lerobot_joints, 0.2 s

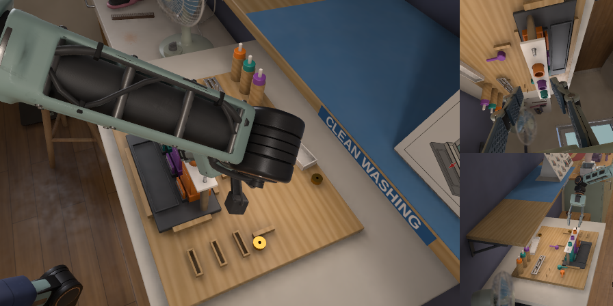R joints 22 24 -15 94 47 81 53, 515 -105 198, 24 62 -75, -95 29 -7, 56. Torso joints 307. Base. Camera 250 -398 671, 48 41 -78, 72 -69 8
{"j1.pos": 22.4, "j2.pos": 24.2, "j3.pos": -14.7, "j4.pos": 93.8, "j5.pos": 46.5, "j6.pos": 80.7, "j7.pos": 53.4, "grip.pos": 40, "t1.pos": 307.4, "forward.pos": 0.0, "left.pos": 0.0, "turn_left.pos": 0.0}

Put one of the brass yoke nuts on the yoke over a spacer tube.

{"j1.pos": 24.3, "j2.pos": 26.3, "j3.pos": -15.9, "j4.pos": 89.6, "j5.pos": 41.0, "j6.pos": 79.0, "j7.pos": 44.0, "grip.pos": 40, "t1.pos": 307.3, "forward.pos": 0.0, "left.pos": 0.0, "turn_left.pos": 0.0}
